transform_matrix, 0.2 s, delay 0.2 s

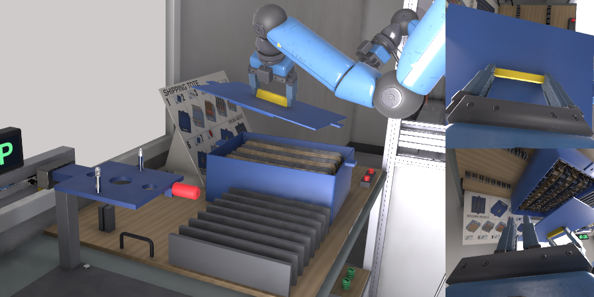R 538 -121 307, 40 52 -75, -79 61 0, 16. L 588 173 297, 26 -49 -83, -96 -22 -17, 90. Base. Camera -178 1218 549, 64 -71 -30, -74 -67 3
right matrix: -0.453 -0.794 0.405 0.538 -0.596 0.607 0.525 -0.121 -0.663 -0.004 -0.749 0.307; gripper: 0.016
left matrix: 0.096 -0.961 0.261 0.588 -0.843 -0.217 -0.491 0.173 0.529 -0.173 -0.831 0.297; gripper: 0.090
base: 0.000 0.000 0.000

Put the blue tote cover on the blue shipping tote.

right matrix: -0.453 -0.794 0.405 0.537 -0.597 0.607 0.525 -0.121 -0.663 -0.004 -0.749 0.307
left matrix: 0.257 -0.946 0.198 0.571 -0.751 -0.325 -0.575 0.141 0.609 -0.001 -0.794 0.205; gripper: 0.080
